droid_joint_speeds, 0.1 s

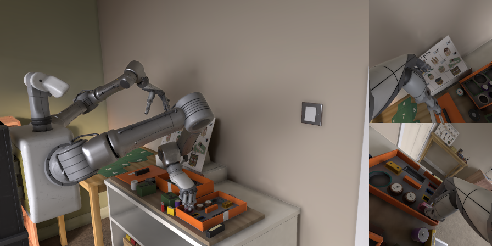R joints 104 47 -116 107 -88 86 -15, 509 -217 62, 0 4 -100, -1 -100 -4, 1, tips 17 38 133, 17 60 135, 7 49 68, -12 47 60. L joints 88 61 -49 113 75 -98 67, 648 187 389, 0 0 -100, -100 0 0, 104, tips 9 10 133, 25 -112 135, 6 -113 135, -11 -113 131. Torso joints 628. Base. Camera -212 -1167 665, 59 78 -21, 79 -61 -4

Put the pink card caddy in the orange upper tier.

[-0.02, -0.03, 0.00, -0.01, -0.01, -0.01, 0.02, 1.00, 0.003, -0.026, 0.013, -0.005, 0.029, 0.011, 0.000, 0.000, 0.000, 0.000, 0.000, 0.000, 0.00, 0.00, 0.00, 0.00, 0.00, 0.00, 0.00, 0.00, 0.000, 0.000, 0.000, 0.000, 0.000, 0.000, 0.000, 0.000, 0.000, 0.000, 0.000, 0.000, -0.001, 0.000, 0.000, 0.00]
